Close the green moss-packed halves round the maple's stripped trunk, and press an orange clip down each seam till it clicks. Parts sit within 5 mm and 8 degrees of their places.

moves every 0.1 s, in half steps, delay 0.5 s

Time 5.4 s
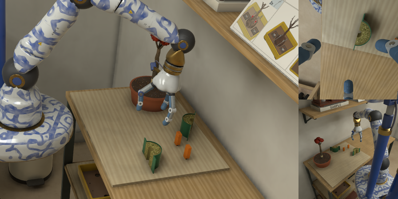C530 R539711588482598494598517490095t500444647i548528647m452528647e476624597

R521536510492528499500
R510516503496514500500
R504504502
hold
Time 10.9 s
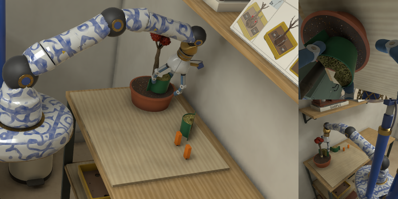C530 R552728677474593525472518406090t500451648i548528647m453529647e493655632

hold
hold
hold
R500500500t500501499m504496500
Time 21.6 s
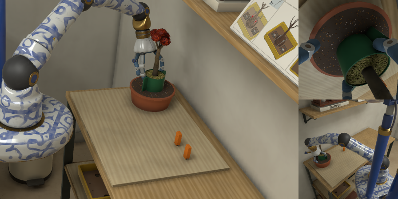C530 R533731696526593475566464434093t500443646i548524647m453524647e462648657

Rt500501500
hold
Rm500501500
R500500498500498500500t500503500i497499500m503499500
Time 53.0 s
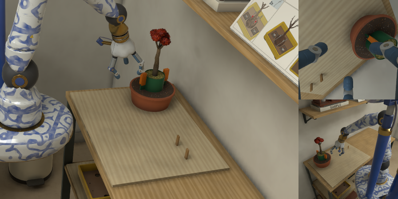C530 R509710657525593526574465557074t500455647i539523646m461523647e437609601

hold
hold
hold
hold
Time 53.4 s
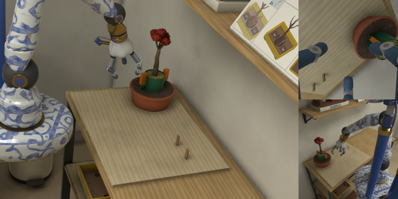C530 R509710657525594525574465558074t500455647i539523646m461523647e437609601

hold
hold
hold
hold
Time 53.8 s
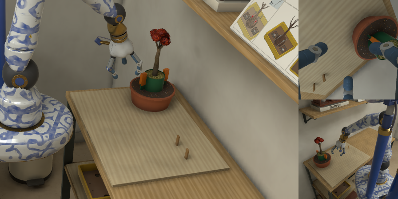C530 R509710657524594525574465558074t500455647i539523646m461523647e437609601

hold
hold
hold
hold
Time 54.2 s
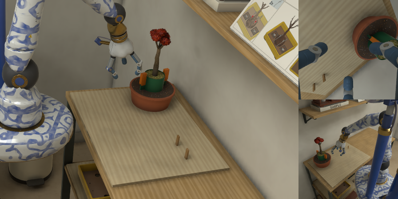C530 R509710657524594525574465558074t500455647i539523646m461523647e437609601

done
